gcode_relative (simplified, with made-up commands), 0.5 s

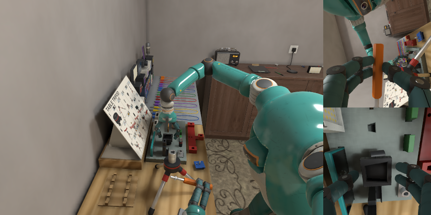R 483 -281 82, -4 0 -100, -100 0 4, 62, tips 0 -40 145, 12 39 146, -12 39 146. L 362 161 208, -25 -96 10, 28 -17 -94, 11, tips 0 15 145, 12 -12 145, -12 -12 146. Base. Camera 453 655 747, 6 -88 -47, -100 -8 1

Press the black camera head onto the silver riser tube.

T1 G91 G1 X-0.2 Y0.1 Z-6.3 A0.0 B0.0 C0.0 S53.3
T1 M100 (thumb) 0.0 5.2 0.0
T1 M100 (index) 0.0 -5.4 0.0
T1 M100 (middle) 0.0 -5.4 0.0
T2 G91 G1 X0.0 Y0.0 Z0.0 A0.0 B0.0 C0.0 S0.0
